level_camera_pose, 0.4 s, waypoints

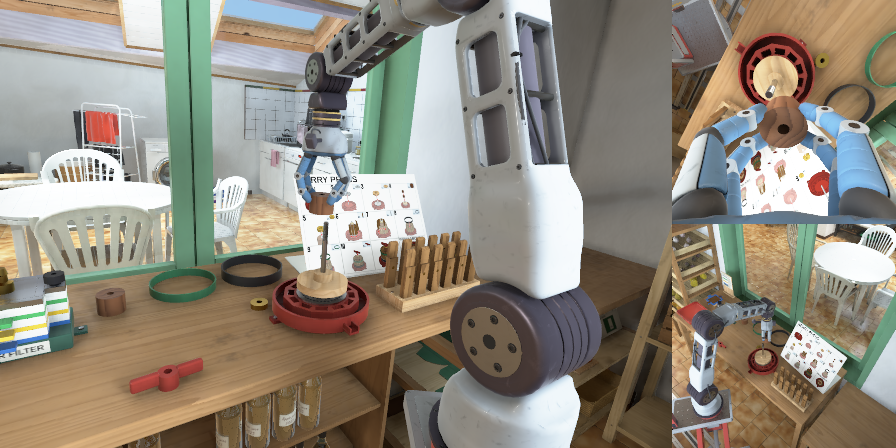R -18 176 822, 1 100 0, -95 1 30, 33, tips 19 -25 146, 18 24 146, -18 24 146, -18 -24 146. Camera 437, 2 28 96, 100 -7 0
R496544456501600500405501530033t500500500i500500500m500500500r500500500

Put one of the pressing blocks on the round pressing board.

R499547448501600500405501530018t499531485i500454473m500454473r500546473
